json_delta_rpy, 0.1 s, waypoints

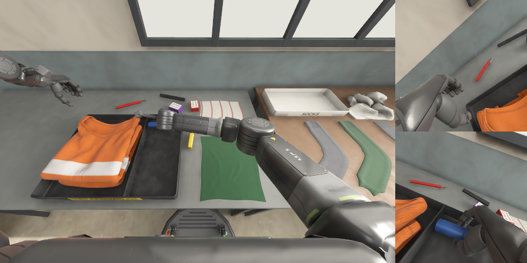R 543 197 32, 10 34 -94, 99 0 10, 26, tips 15 26 124, 24 67 125, 7 67 125, -10 43 56, -22 42 51. L 547 533 194, 0 0 -100, -100 0 0, 50, tips 15 -14 124, 21 -79 126, 4 -80 125, -12 -80 121, -28 -82 109. Base. Head 0 50. Camera 94 4 563, 60 0 -80, 0 -100 0

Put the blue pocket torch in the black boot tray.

{"right": {"position": {"x": 0.0, "y": -2.0, "z": -6.0}, "rotation": {"roll": -0.4, "pitch": 0.0, "yaw": 0.1}, "grip": 0.12, "thumb": {"thumb_x": 3.2, "thumb_y": 25.3, "thumb_z": -8.2}, "index": {"index_x": -2.7, "index_y": -13.5, "index_z": -4.1}, "middle": {"middle_x": -0.9, "middle_y": -12.7, "middle_z": -5.0}, "ring": {"ring_x": -0.1, "ring_y": 0.3, "ring_z": -0.2}, "little": {"little_x": 0.4, "little_y": 0.0, "little_z": 0.1}}, "left": {"position": {"x": 0.2, "y": -0.4, "z": -0.1}, "rotation": {"roll": 0.1, "pitch": 0.0, "yaw": 0.3}, "thumb": {"thumb_x": 0.1, "thumb_y": -0.9, "thumb_z": 0.7}, "index": {"index_x": 0.3, "index_y": -1.4, "index_z": -0.6}, "middle": {"middle_x": 0.0, "middle_y": -0.4, "middle_z": 0.0}, "ring": {"ring_x": 0.0, "ring_y": -0.2, "ring_z": 0.0}, "little": {"little_x": 0.1, "little_y": -0.1, "little_z": 0.0}}, "base": {"forward": 0.2, "left": -0.8, "turn_left": 0.0}, "head": {"pan": 0.7, "tilt": -0.1}}
